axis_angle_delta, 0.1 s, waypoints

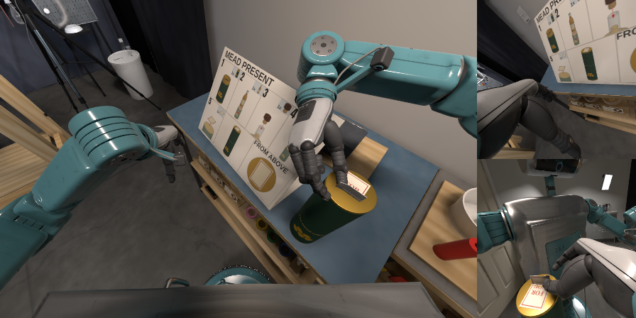R 281 -148 256, -70 -39 -60, -57 81 13, 14, tips 18 26 123, 15 66 126, 6 44 73. L 432 159 124, 0 0 -100, -100 0 0, 96, tips 15 12 123, 21 -106 124, 4 -106 125. Base. Camera 161 -1 499, 58 -1 -81, -2 -100 0

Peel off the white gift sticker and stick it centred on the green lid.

right position: -0.5 -0.8 0.5; rotation: 0.57 -0.67 0.47 0.1; gripper: 2.2; thumb: -0.8 -0.8 0.1; index: 0.0 0.0 0.0; middle: 0.0 0.0 0.1
left position: 0.0 0.0 0.0
base: 0.0 0.0 0.0
